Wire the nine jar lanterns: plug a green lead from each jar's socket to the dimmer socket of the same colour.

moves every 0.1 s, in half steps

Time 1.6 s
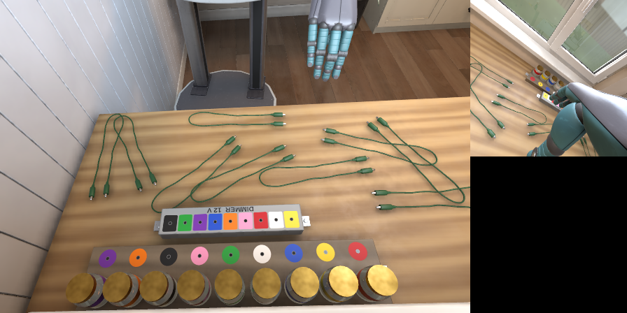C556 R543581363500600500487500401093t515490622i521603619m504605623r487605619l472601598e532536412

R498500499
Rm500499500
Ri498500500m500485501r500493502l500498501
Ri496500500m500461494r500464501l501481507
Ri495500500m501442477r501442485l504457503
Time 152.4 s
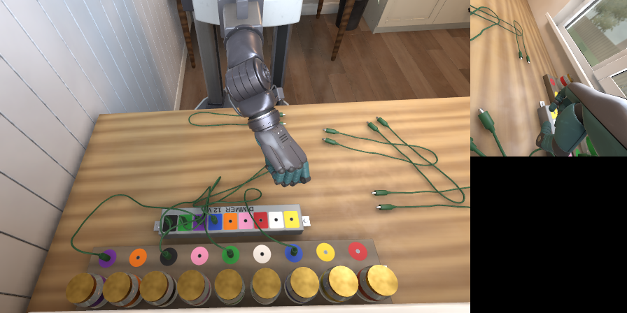C556 R520629321494597477569488429007t517529604i518566605m506536587r492531578l481532571e501580374

R489508538528516476500
R489510538529514477500
R489510535529514477500
R489512535529514477500
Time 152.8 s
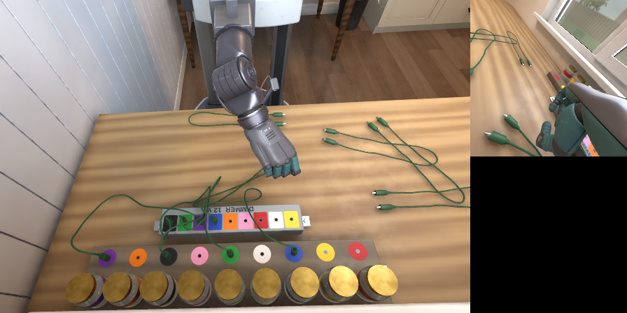C556 R519631330509600497559492420007t517529604i518566605m506536587r492531578l481532571e496580376

R489512535529514477500
R490514534525514479500
R491518529521510484500
R492520525515506489500
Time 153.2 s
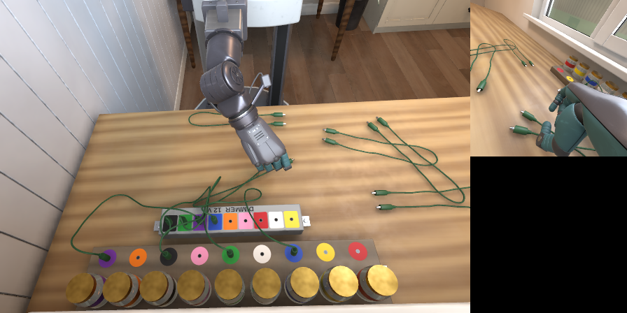C556 R518635337523596513551499414007t517529604i518566605m506536587r492531578l481532571e491583377

R494514513508504494500
hold
R498500499
hold
hold
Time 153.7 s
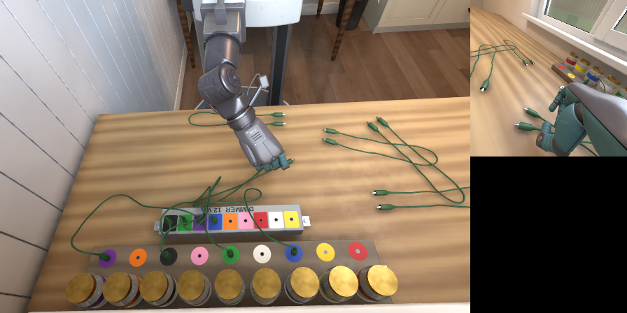C556 R518636339525596514550500413007t517529604i518566605m506536587r492531578l481532571e490585378

R512504505499500502500
R526508509498502506500
R537512512496502507500
R541514513496502507500
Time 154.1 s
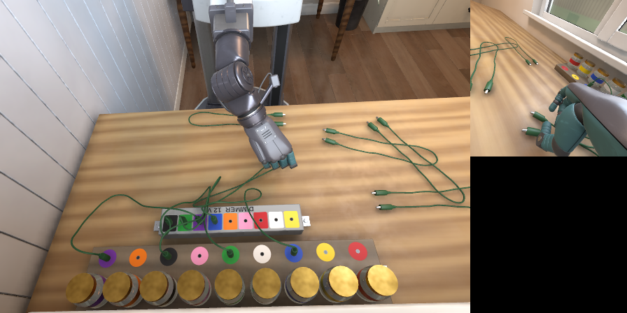C556 R524638341522597512549500413007t517529604i518566605m506536587r492531578l481532571e495585381

R542518515496502507500
R538522514496502505500
R531524510497500503500
R523524506
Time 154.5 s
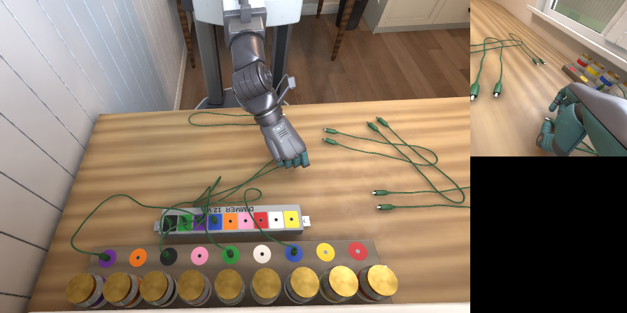C556 R531642343518598510549500413007t517529604i518566605m506536587r492531578l481532571e503588385

R513522503
R504520501
R493512496
R484506492
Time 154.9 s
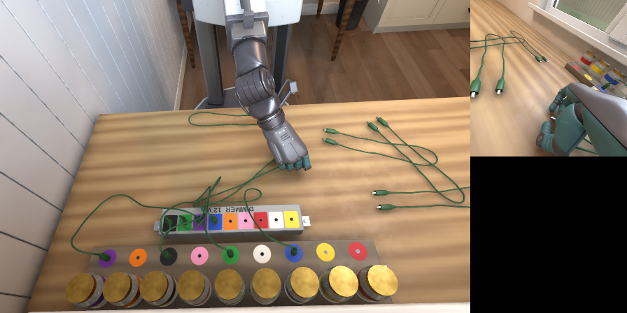C556 R532646343518598510549500413007t517529604i518566605m506536587r492531578l481532571e505591385

R476500488
R475500487
R474500484
R476500485
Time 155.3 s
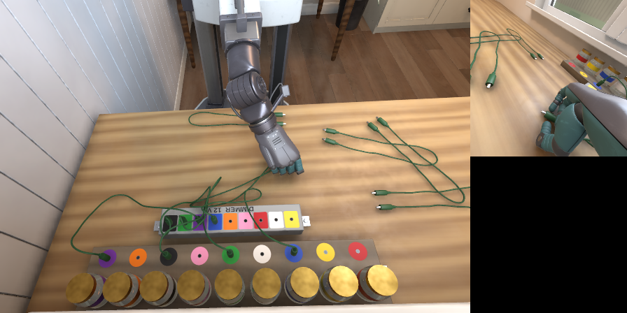C556 R527646341518598510549500413007t517529604i518566605m506536587r492531578l481532571e501591382

R482502490
R490502494
hold
R497502497
